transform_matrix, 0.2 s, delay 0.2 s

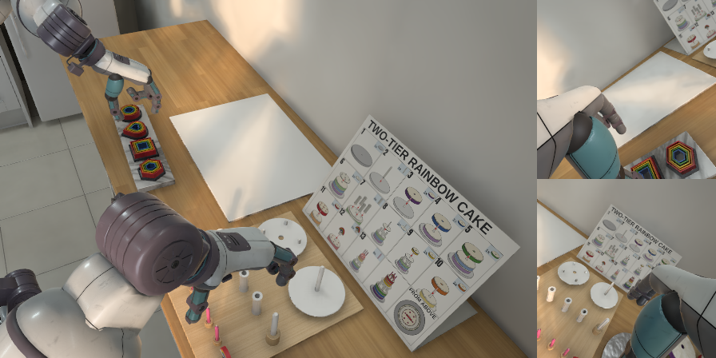R 518 -584 1126, 0 0 -100, 100 0 0, 119, tips 21 -14 152, 30 130 154, 6 130 155. L 585 39 1037, 0 0 -100, -99 14 0, 44, tips 21 -14 153, 21 -102 155, 9 -54 93. Base. Camera 339 -887 1711, 42 58 -70, 84 -54 6
right matrix: 0.000 1.000 0.001 0.518 1.000 0.000 -0.001 -0.584 -0.001 0.001 -1.000 1.126; gripper: 0.119; thumb: 0.021 -0.014 0.152; index: 0.030 0.130 0.154; middle: 0.006 0.130 0.155
left matrix: -0.145 -0.989 -0.001 0.585 -0.989 0.145 -0.001 0.039 0.001 0.001 -1.000 1.037; gripper: 0.044; thumb: 0.021 -0.014 0.153; index: 0.021 -0.102 0.155; middle: 0.009 -0.054 0.093
base: 0.000 0.000 0.000

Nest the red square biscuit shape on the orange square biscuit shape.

right matrix: 0.000 1.000 0.002 0.518 1.000 0.000 0.000 -0.584 0.000 0.002 -1.000 1.126
left matrix: -0.144 -0.990 -0.002 0.583 -0.990 0.144 0.000 0.028 0.000 0.002 -1.000 1.037
